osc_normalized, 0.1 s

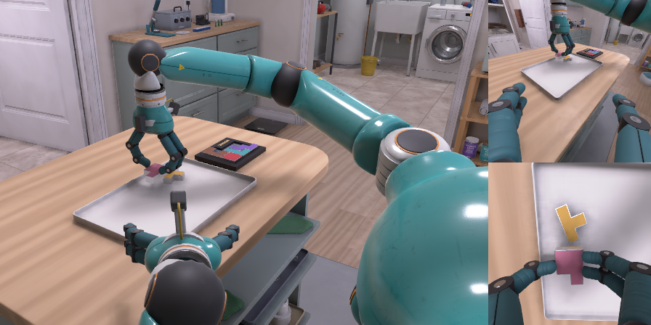R 585 -313 48, 0 0 -100, -98 22 0, 33, tips 0 -26 129, 12 24 131, -12 24 131. L 420 -36 96, 36 -87 -34, -93 -38 -2, 126, tips 0 75 145, 12 -74 147, -12 -74 147. Base. Camera 216 456 461, 20 -88 -43, -97 -23 1

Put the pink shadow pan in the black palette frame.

[-0.061, -0.144, 0.004, -0.003, 0.016, 0.198, 0.71, 0.000, 0.000, 0.000, 0.000, 0.000, 0.000, 0.000, 0.000, 0.000, 0.000, 0.000, 0.000, 0.000, 0.000, 0.000, -1.00, 0.000, 0.000, 0.000, 0.000, 0.000, 0.000, 0.000, 0.000, 0.000, 0.000, 0.000, 0.000]
